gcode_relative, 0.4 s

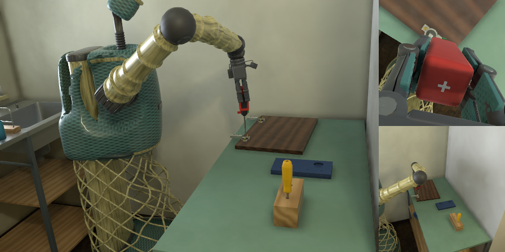R 595 -25 233, 11 1 -99, 13 -99 1, 42. Base. Camera 719 -1739 702, -21 92 -32, 98 19 -9

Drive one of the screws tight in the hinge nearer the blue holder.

G91 G1 X-1.2 Y2.3 Z-10.4 A0.0 B0.3 C0.1 S31.5
